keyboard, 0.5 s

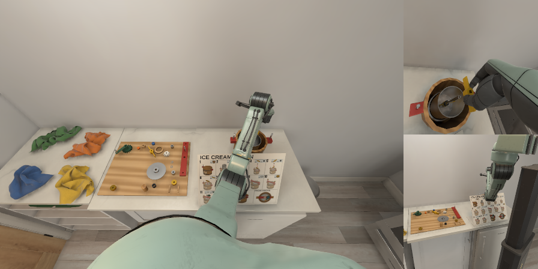R 305 603 598, 3 100 -3, 65 0 76, 8, tips 20 38 148, 21 76 150, 9 54 76, -13 52 68. Base. Head -25 49. Camera 872, 0 75 66, 100 0 0

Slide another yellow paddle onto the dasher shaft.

> a1 f5 x8
